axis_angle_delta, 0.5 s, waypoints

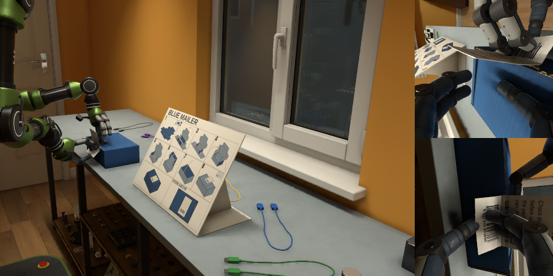R 348 -20 48, 93 21 -31, 32 0 95, 12, tips 0 -13 145, 12 10 144, -12 21 146. L 409 -25 106, 2 -82 -58, 1 58 -82, 34, tips 0 26 146, 12 -24 147, -12 -24 147. Base. Camera -101 -1456 533, 56 78 -28, 82 -57 2

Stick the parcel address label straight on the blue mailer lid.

right position: -1.0 -0.3 1.2; rotation: 0.02 -1.00 -0.06 11.3; gripper: 0.0; thumb: 0.0 0.5 -0.2; index: 0.0 0.1 0.1; middle: 0.0 -0.4 0.0
left position: 0.0 0.0 -0.3; rotation: -0.10 0.80 -0.59 0.9; gripper: 4.5; thumb: 0.0 1.1 0.2; index: 0.0 0.0 0.0; middle: 0.0 0.0 0.0
base: 0.0 0.0 0.0
